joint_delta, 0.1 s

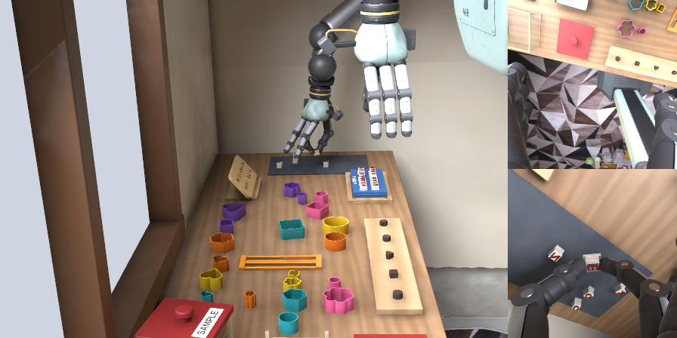R joints 72 84 -108 101 -50 -10 71, 388 -512 75, 10 0 -100, 83 55 8, 11, tips 0 -15 145, 23 87 140, 0 14 146, -23 90 139. L joints -14 134 16 125 -60 32 -124, 417 356 409, 0 0 -100, 0 -100 0, 126, tips 0 76 145, 23 -74 147, 0 -74 147, -23 -74 147. Torso joints 802. Base. Camera 688 1465 726, -6 -94 -33, -100 8 -5

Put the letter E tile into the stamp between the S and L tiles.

R487523499541522498297489t500504499i500500500m500495498r500505496 B500500500
